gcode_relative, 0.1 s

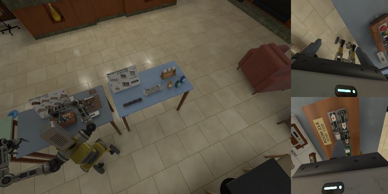R 496 -78 125, 0 0 -100, -87 49 0, 0. L 400 300 335, 0 0 -100, 20 -98 0, 110. Base. Camera -641 -262 1642, 30 -38 -87, -79 -61 -1

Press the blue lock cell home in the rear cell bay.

T1 G91 G1 X0.1 Y0.0 Z-5.3
